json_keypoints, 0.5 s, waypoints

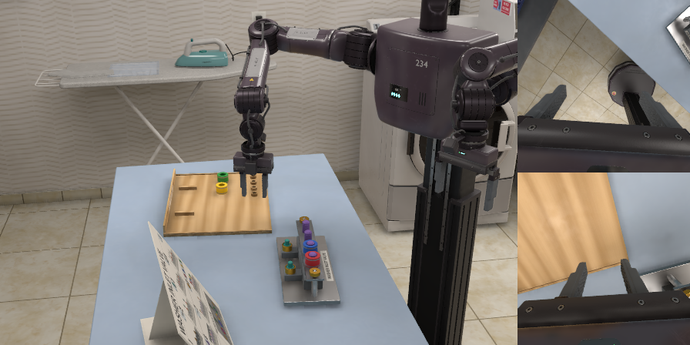R 413 -326 971, 0 1 -100, -60 80 1, 50. L 400 345 1197, 0 0 -100, 0 -100 0, 110. Base. Camera 1603 1032 1861, -60 -68 -42, -74 67 -2
{"right": {"points": [413.1, -327.0, 1090.7, 434.1, -353.8, 970.4, 392.0, -297.8, 970.9]}, "left": {"points": [400.4, 344.7, 1316.6, 400.2, 279.5, 1196.6, 400.2, 409.5, 1196.5]}, "base": [0.0, 0.0, 0.000]}

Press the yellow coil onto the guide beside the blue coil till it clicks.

{"right": {"points": [366.1, -507.7, 1059.7, 392.6, -530.3, 939.6, 338.8, -485.5, 939.7]}, "left": {"points": [400.5, 344.3, 1317.2, 400.3, 279.3, 1197.2, 400.3, 409.3, 1197.2]}, "base": [-0.1, 0.1, 0.000]}
